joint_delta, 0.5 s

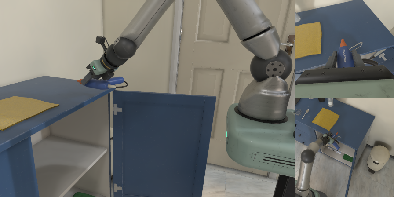R joints -3 32 10 113 -121 25 -45, 671 59 885, 76 -15 -64, -20 -98 0, 43. Torso joints 441. Base. Camera 192 777 1099, 29 -90 -32, -95 -32 4

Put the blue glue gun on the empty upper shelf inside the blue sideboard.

R519540564641345653690493 B500500500
